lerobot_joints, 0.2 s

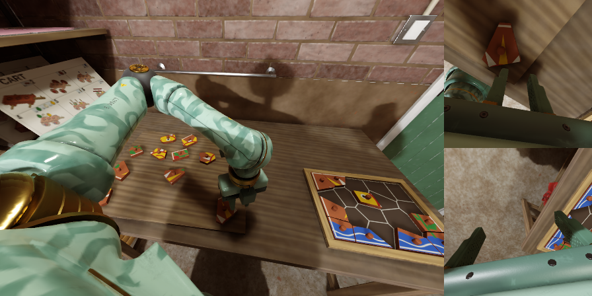R joints 102 78 -73 122 -128 131 -158, 402 -363 1000, 1 0 -100, 42 91 1, 110. L joints 111 40 -106 132 116 -92 -9, 370 138 885, -1 -1 -100, 79 -61 0, 31. Torso joints 245. Base. Head 37 42. Camera 174 52 1285, 59 45 -67, 60 -80 0
{"right_j1.pos": 102.2, "right_j2.pos": 78.4, "right_j3.pos": -73.0, "right_j4.pos": 122.4, "right_j5.pos": -128.2, "right_j6.pos": 131.0, "right_j7.pos": -157.8, "right_grip.pos": 100, "left_j1.pos": 111.3, "left_j2.pos": 39.8, "left_j3.pos": -106.3, "left_j4.pos": 132.1, "left_j5.pos": 116.5, "left_j6.pos": -92.2, "left_j7.pos": -8.9, "left_grip.pos": 29, "t1.pos": 244.5, "forward.pos": 0.0, "left.pos": 0.0, "turn_left.pos": 0.0, "pan.pos": 36.9, "tilt.pos": 41.9}

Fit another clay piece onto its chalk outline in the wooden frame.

{"right_j1.pos": 102.1, "right_j2.pos": 78.6, "right_j3.pos": -73.0, "right_j4.pos": 122.2, "right_j5.pos": -128.1, "right_j6.pos": 130.8, "right_j7.pos": -158.0, "right_grip.pos": 100, "left_j1.pos": 111.4, "left_j2.pos": 39.6, "left_j3.pos": -106.3, "left_j4.pos": 132.0, "left_j5.pos": 116.6, "left_j6.pos": -92.3, "left_j7.pos": -8.7, "left_grip.pos": 29, "t1.pos": 244.5, "forward.pos": -9.7, "left.pos": 26.5, "turn_left.pos": -0.1, "pan.pos": 36.9, "tilt.pos": 41.9}
